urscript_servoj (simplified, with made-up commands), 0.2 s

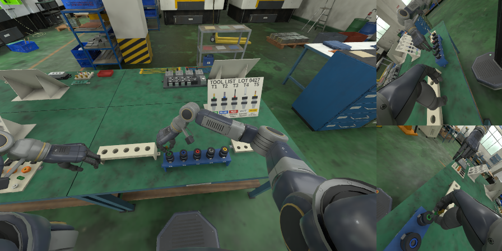R joints 18 63 -79 82 86 -68 -44, 428 67 199, 0 0 -100, -17 99 0, 7, tips 15 36 124, 24 57 126, 7 59 125, -10 43 55, -22 42 51. L joints 94 61 -71 96 99 -101 -73, 341 374 255, 0 0 -100, -25 97 0, 40, tips 15 -19 124, 24 -74 125, 7 -74 125, -10 -40 66, -21 -39 60. Torso joints 737. Base. Camera 110 -5 744, 64 -6 -77, -9 -100 0
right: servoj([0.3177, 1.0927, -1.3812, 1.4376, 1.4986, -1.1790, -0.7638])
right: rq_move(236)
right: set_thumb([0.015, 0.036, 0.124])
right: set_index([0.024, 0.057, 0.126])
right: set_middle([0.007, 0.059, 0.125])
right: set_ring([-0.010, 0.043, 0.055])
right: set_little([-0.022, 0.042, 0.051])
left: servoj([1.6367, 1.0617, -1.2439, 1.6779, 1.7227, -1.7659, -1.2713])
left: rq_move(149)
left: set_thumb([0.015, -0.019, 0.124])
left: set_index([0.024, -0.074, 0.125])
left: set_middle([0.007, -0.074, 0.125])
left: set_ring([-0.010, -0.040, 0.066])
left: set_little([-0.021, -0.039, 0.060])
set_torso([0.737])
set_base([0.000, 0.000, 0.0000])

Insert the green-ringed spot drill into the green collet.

right: servoj([0.3226, 1.0791, -1.3885, 1.4369, 1.4895, -1.1720, -0.7709])
right: rq_move(255)
right: set_thumb([0.017, 0.048, 0.120])
right: set_index([0.022, 0.050, 0.124])
right: set_middle([0.006, 0.053, 0.123])
right: set_ring([-0.010, 0.044, 0.055])
right: set_little([-0.021, 0.042, 0.051])
left: rq_move(148)
left: set_ring([-0.010, -0.041, 0.066])
left: set_little([-0.021, -0.039, 0.059])
set_base([0.000, 0.000, -0.0002])
